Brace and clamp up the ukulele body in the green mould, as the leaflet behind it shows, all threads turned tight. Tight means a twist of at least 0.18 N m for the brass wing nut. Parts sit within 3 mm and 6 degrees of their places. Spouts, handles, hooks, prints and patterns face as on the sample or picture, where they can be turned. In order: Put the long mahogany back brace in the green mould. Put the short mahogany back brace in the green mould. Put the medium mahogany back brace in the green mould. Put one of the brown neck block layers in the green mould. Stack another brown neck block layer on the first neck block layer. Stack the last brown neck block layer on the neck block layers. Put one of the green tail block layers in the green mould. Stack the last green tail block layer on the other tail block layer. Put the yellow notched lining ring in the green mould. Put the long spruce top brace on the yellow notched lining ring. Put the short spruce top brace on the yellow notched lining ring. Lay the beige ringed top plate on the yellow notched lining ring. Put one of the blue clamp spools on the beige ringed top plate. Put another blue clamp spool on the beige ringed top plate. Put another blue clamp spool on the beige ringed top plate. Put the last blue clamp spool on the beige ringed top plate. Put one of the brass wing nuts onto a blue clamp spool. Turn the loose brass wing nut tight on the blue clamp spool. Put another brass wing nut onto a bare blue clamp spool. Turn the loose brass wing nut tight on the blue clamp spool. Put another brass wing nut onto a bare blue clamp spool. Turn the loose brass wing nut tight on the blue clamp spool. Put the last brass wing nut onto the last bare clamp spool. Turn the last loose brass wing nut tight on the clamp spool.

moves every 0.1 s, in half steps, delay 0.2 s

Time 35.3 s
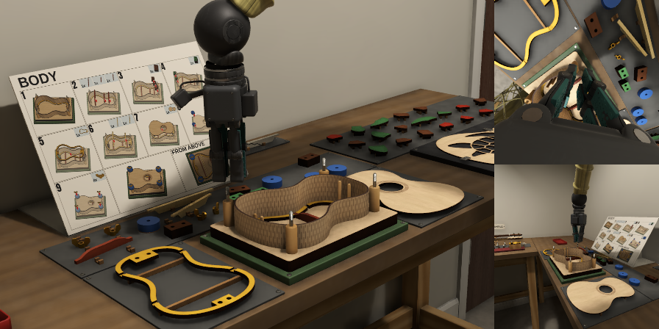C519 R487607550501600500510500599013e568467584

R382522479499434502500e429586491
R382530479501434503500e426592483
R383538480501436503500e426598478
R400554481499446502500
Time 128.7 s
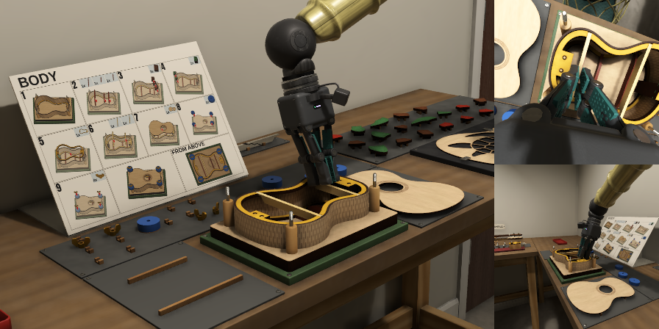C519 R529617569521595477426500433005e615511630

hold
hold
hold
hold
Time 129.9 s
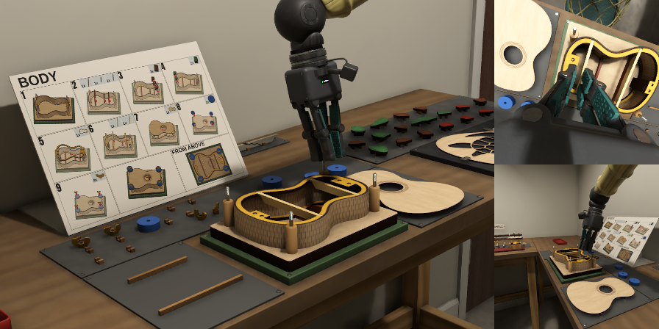C519 R533605573517597482426500433016e626505630

R574544582528500524540e635546505
R569554575527500522540e628560501
R561564567524500520520e613568496
R548574554519500516500e580562496
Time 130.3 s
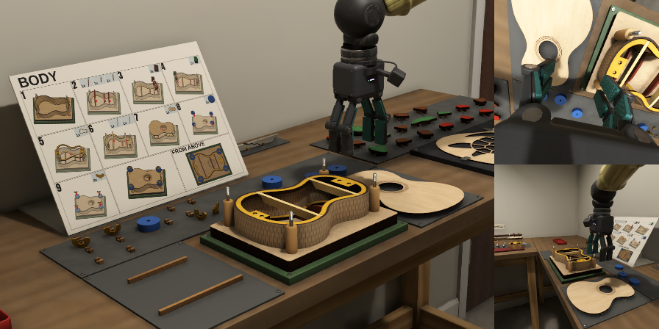C519 R549610590498600501426499433091e655512632

R532574535515500511500
R515556516
R504532502
R501512498
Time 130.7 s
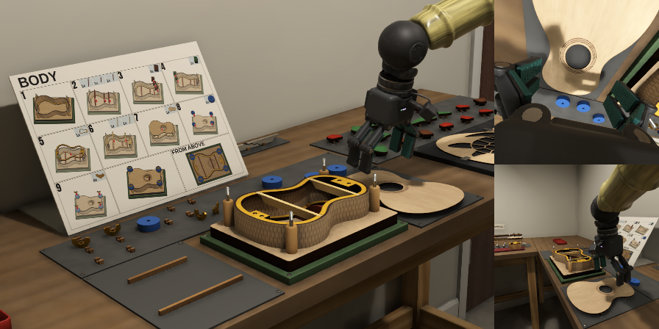C519 R560625602486598514426499432111e673524631

hold
R500500500
hold
hold
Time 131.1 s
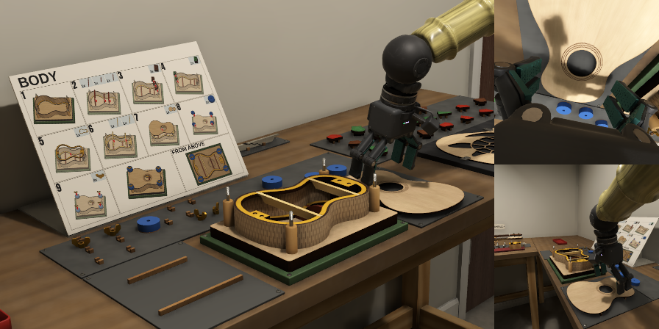C519 R561629602486598515426500432111e673526632

hold
hold
hold
hold
hold
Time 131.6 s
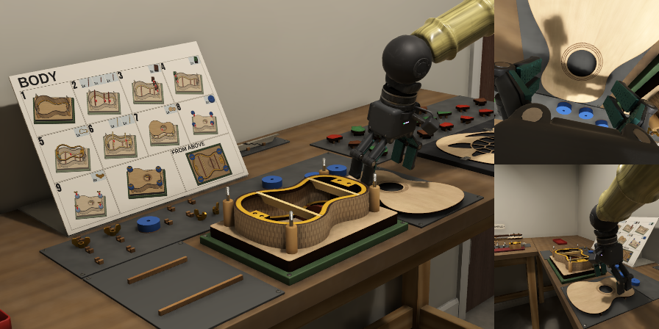C519 R561629602486598515426500433111e673526632

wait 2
Re487478498
Re481458498
Re479452497
R499500497e473452496
Re469448494
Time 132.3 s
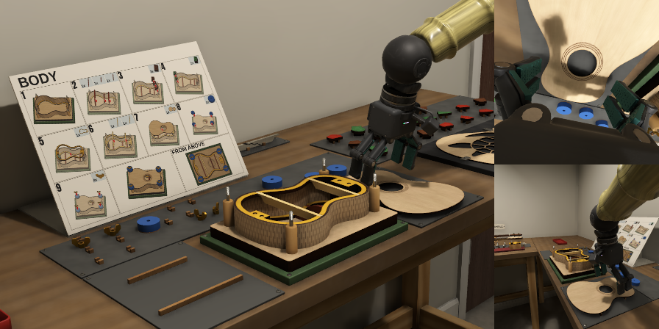C519 R561629602486598515426500433111e671521631

Re466446493
Re467442491
R499498497e461440488
Re459440487
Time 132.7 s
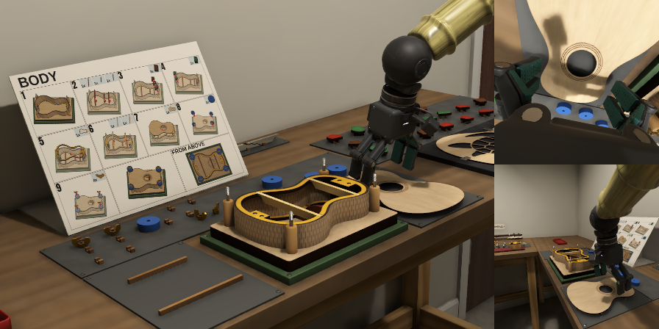C519 R561629602486598515426500433111e665510630

Re454438485
Re453438482
Re450438479
R499500497e447438477
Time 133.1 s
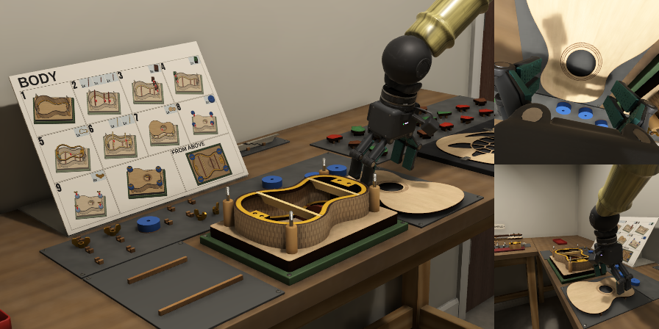C519 R561629602485598515426500433111e656497628

Re442438473
Re442444473
Re459460478
hold
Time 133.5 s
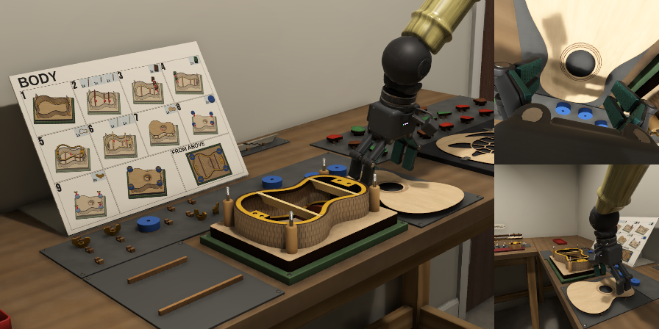C519 R560629602486598516426500433111e645484623

hold
hold
hold
hold
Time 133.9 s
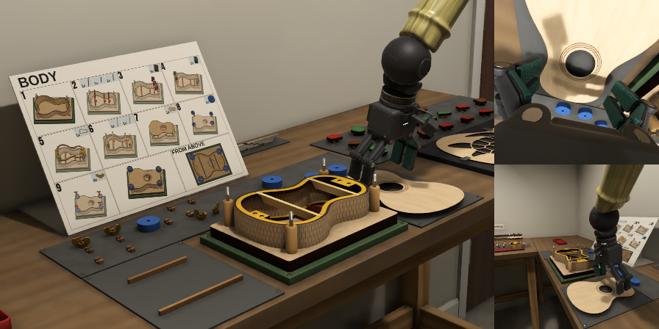C519 R561629602486598516426500433111e640479620

hold
hold
hold
R500508500
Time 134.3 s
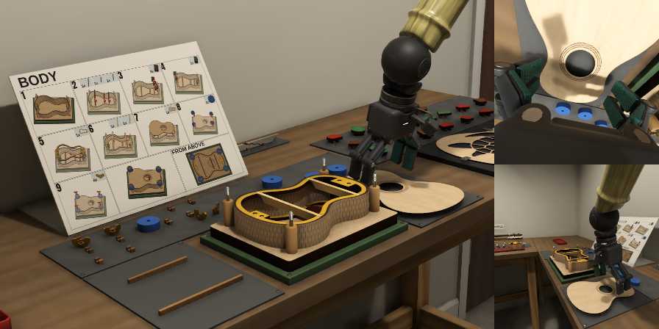C519 R560629602486598516426500433111e640479620

R502516501
R501520503
R499518502
R500512500
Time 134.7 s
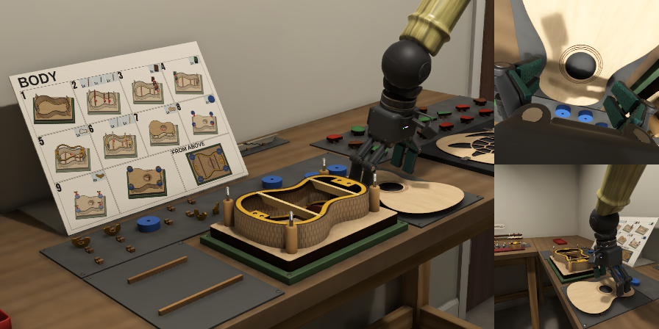C519 R561632602486598516426500433111e639481621

hold
hold
R501498498502500501460
R500498500502500501460
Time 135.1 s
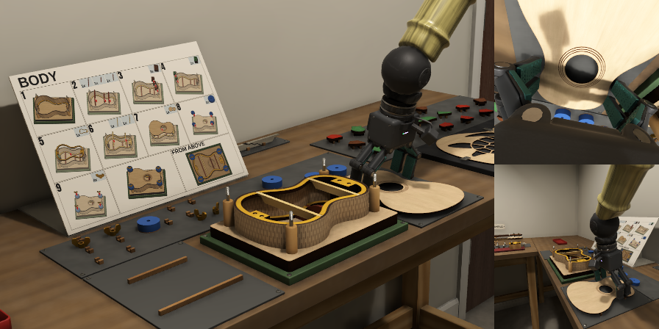C519 R561634603486598516426500433111e638483622

R498500499500500500460
R498500499500500500490
R499500497500498500490
R501500498500500500490
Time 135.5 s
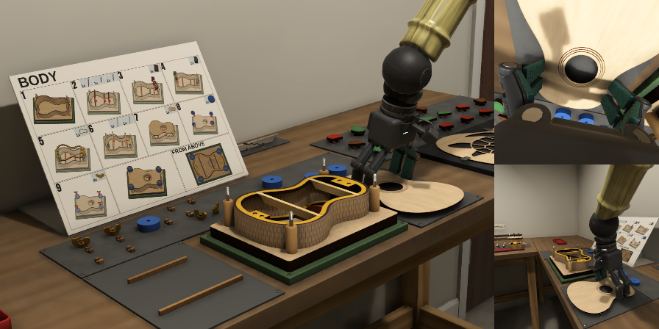C519 R561634603485598516426500433104e639483622

hold
hold
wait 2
R498484499
R498464499e513472486
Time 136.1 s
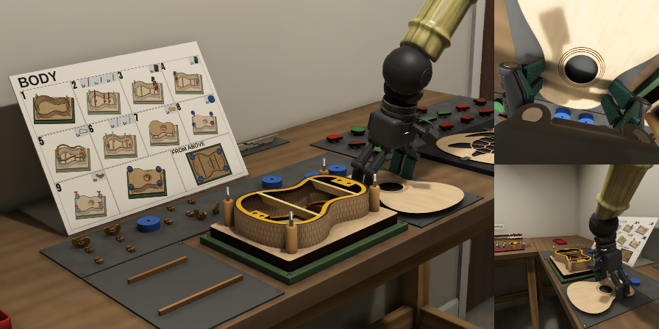C519 R561634603485598516426500433104e639483622

R496432494500504500500e523450471
R492408485500512500500e524432458
R481396471500528500500e508426451
R470398457501544498500e484428450
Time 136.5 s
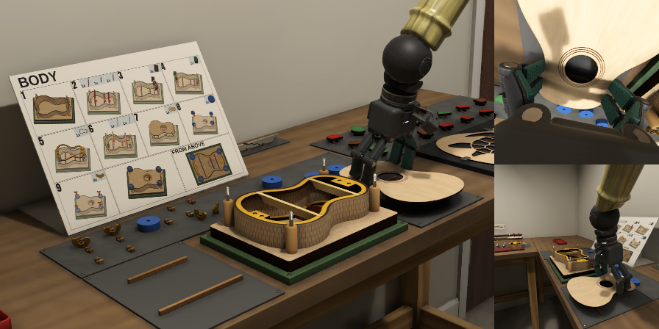C519 R560626602485598516425500434104e642477619

R460422445501556498500
R452446437500564500500
R451470435500566500500
R451488435500566500500e391472459
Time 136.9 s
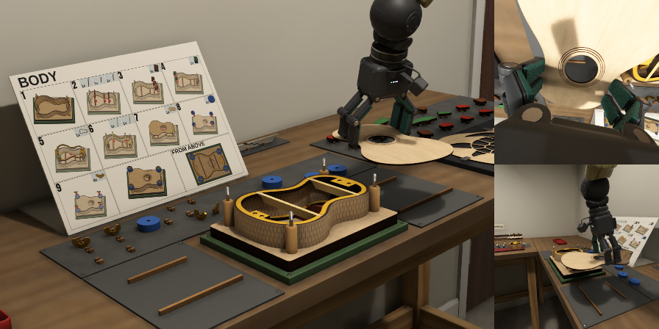C519 R555606594491597521409500459104e639462608

R452500433500568500500e390484461
R452506433500568500500e391490459
R451508435500568500500
R452510433500568500500
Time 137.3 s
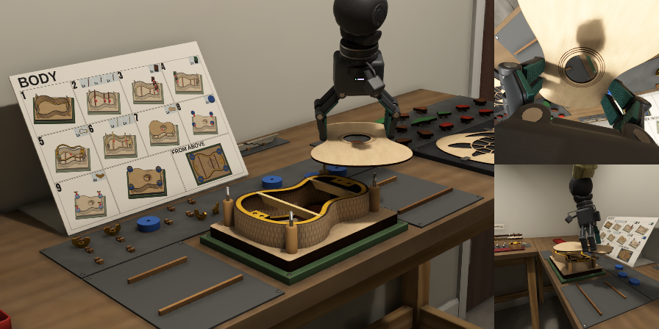C519 R544602580503597524400501509104e615455598

R454518434498566499500e408508461
R456524439500562500500e416516467
R467528458499544502500e437518479
R482526478499524502500
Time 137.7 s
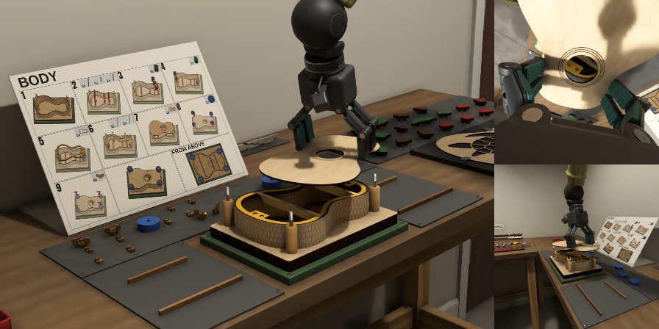C519 R534604566515597520418501557104e592454588

R495516491497510501500
hold
hold
hold
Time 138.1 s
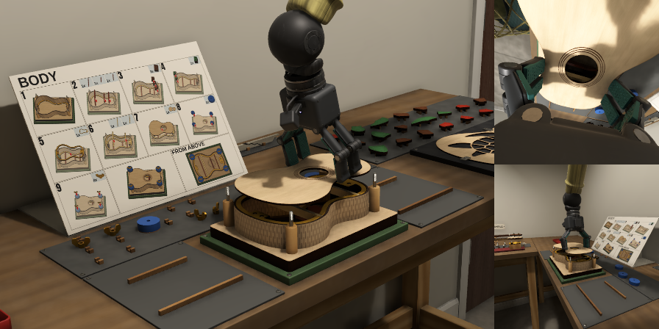C519 R529610560519597516433501574104e582457585

hold
hold
hold
hold
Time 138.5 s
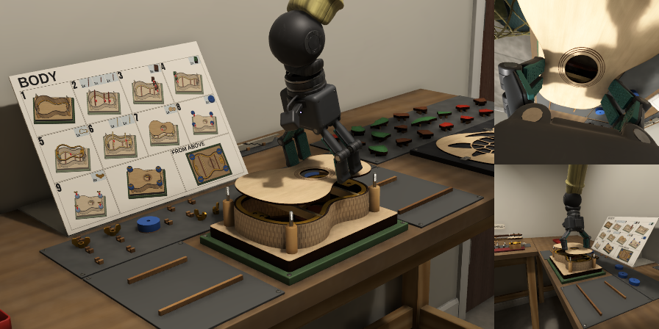C519 R529610560519597516433501574104e582458585

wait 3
R498500499
R498504499
R498508499502500501500
R497510501
R497510501
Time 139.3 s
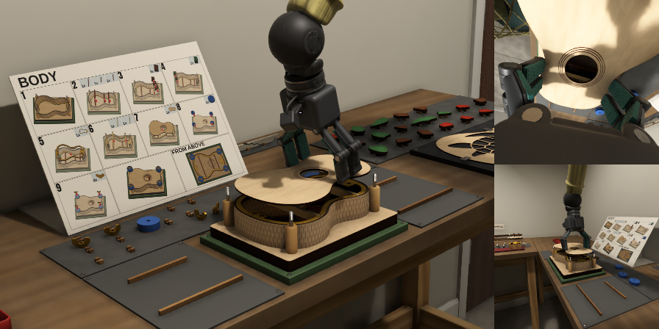C519 R529610560519597516433501574104e582458585

R500510500501502498500
R500510500
R500510500500500500500
R501510498
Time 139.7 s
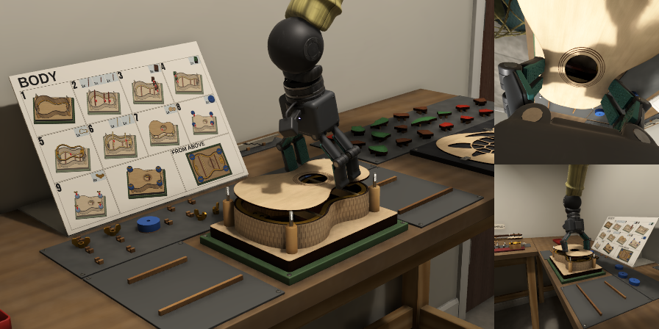C519 R529612560519597517433501574104e579459584

R501510498
R500510500
R500508500
R500508500
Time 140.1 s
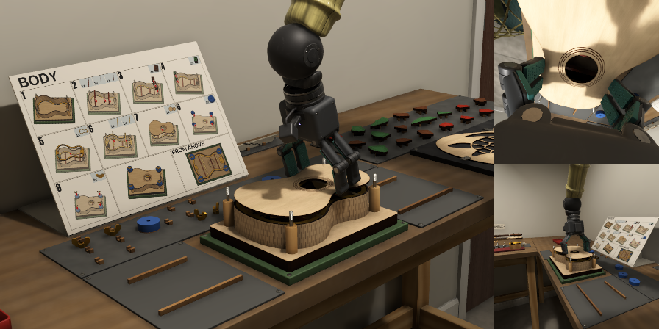C519 R529615560519597517433501574104e578460584

R500508500
R498508499
hold
R499500497
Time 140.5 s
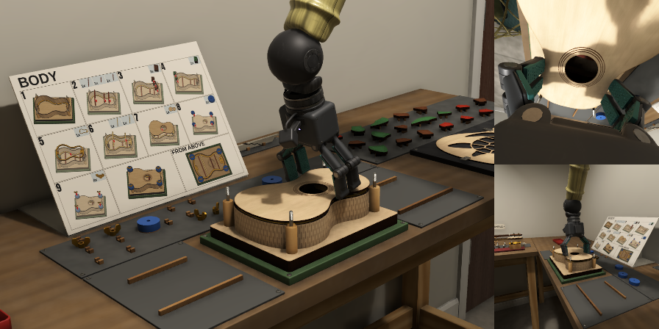C519 R529617560520597517433501574104e576461584

R498498495
R497500496
R498502499499500502500
R500504500496500503500
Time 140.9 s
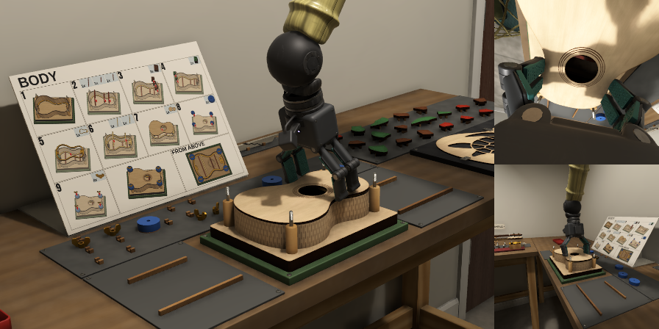C519 R528617560519597517433501574104e575461583

R500504500496500503500e509506513
Re506504510
hold
R501500498
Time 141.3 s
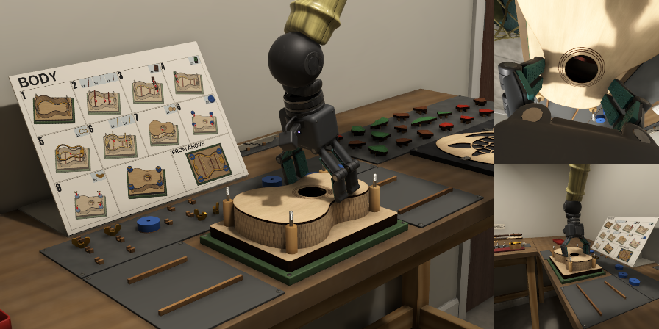C519 R528618560518597515433501574104e576462585

hold
hold
R500500500500500500510
R500500500500500500507
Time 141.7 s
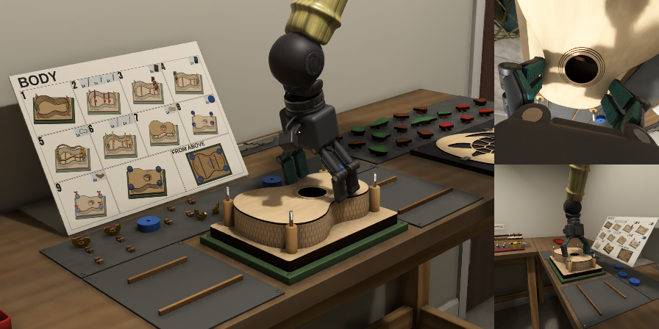C519 R528618560518597515433501574104e576462585

hold
hold
R500494500
R500482500
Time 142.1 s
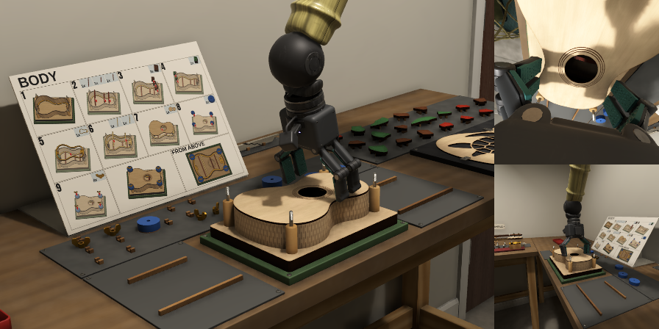C519 R528618560518597515433501574111e576462585

R501464512499502502460
R501446531498508504460e564478524
R503448559497516507460e581486543
R503462586494524508470e589500556
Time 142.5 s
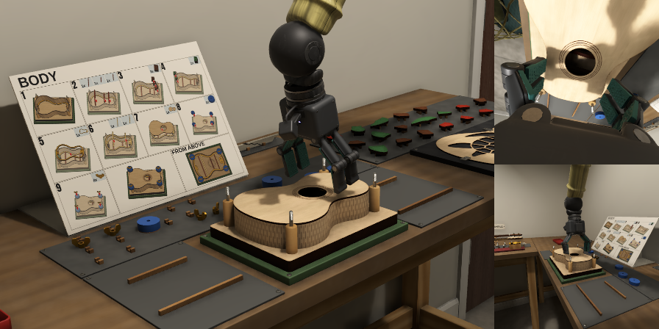C519 R528613562517597515434500575090e580460585

R502480603491528509500e588514562
R501494609492528512500e581524558
R501502609494528513500e572530554
R502510607495528511500e562534552
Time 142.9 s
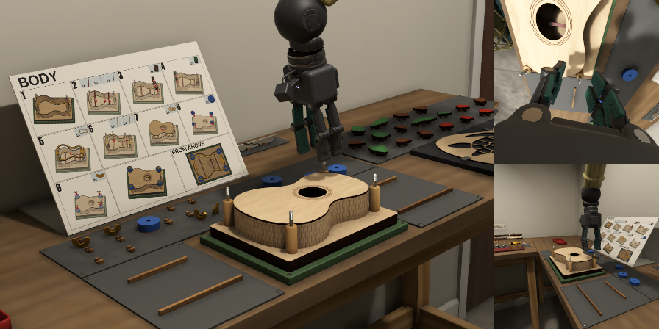C519 R529606581513599506449501586047e598459597

R501524605497528512500e547540547
R499542599497528512500
R500558584498522510500
R501568558499514506500
